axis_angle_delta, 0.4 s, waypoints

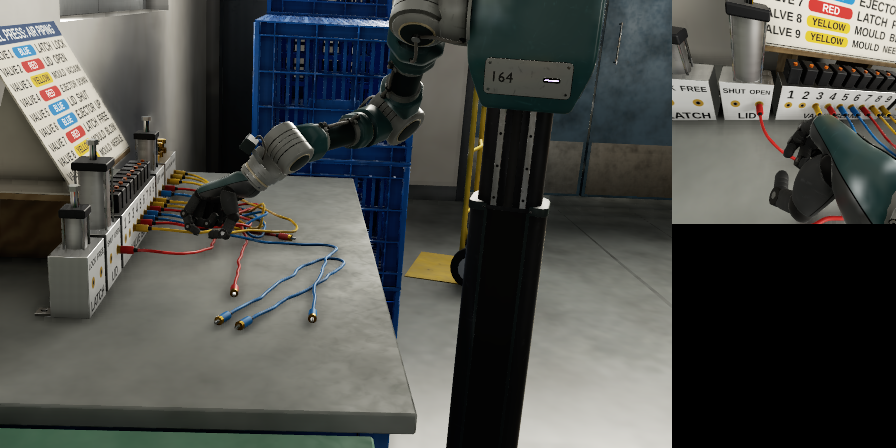R 188 -505 68, 41 -10 -91, -13 -99 5, 9, tips 17 30 106, 18 64 108, 7 44 74, -10 40 65, -22 39 59. Base. Camera 1370 104 492, -92 -28 -28, -31 95 5

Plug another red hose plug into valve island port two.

position: 2.7 6.3 -1.7; rotation: 0.09 -0.02 1.00 33.1; gripper: 0.8; thumb: 0.0 0.0 0.0; index: -0.1 0.0 0.0; middle: 0.0 0.0 0.0; ring: 0.0 0.0 0.0; little: 0.0 0.0 0.0
base: 0.0 0.0 0.0
